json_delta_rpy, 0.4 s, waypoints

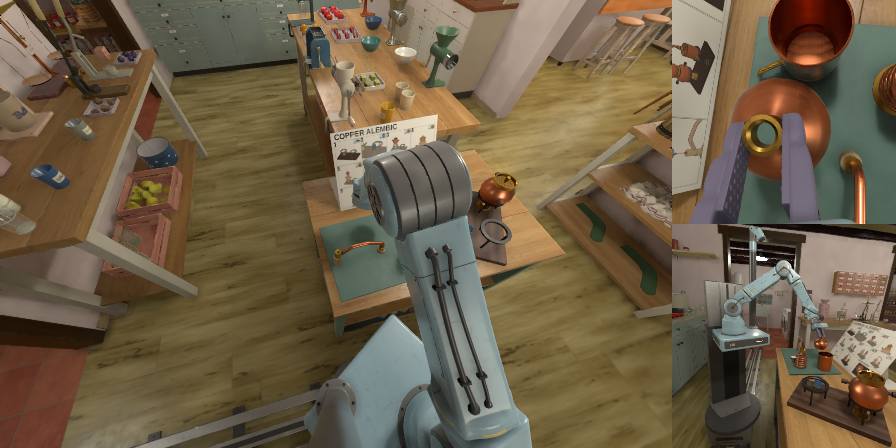R 443 432 944, 64 -10 -76, -16 -99 0, 22. Camera -12 235 1548, 37 38 -84, 72 -70 0

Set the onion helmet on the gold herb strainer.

{"arm": {"position": {"x": 78.7, "y": -45.6, "z": 64.6}, "rotation": {"roll": -0.1, "pitch": 0.1, "yaw": 1.6}, "grip": 0.18}}
